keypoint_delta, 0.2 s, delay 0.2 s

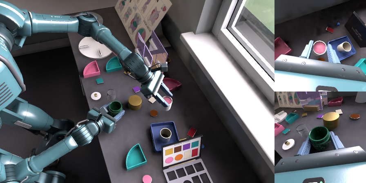R -47 861 562, 51 36 78, 84 0 -55, 57. L 162 783 566, 68 68 -28, -37 0 -93, 43. Base. Camera 1631, 4 79 61, 100 -5 0

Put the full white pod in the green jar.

R500500500508500495492500505 L425484514477500479494500461 B500500500
